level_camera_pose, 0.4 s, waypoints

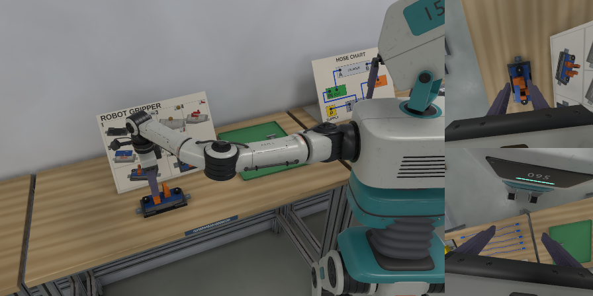R 528 547 1012, 0 100 0, -100 0 3, 128. L -274 773 857, 0 100 1, -35 -1 94, 46. Base. Camera 868, -3 59 81, 100 5 0
R632637503500600500400500503128 L431693464500600501465499594046 B500500500

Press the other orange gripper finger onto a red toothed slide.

L426680454500600501465499594086
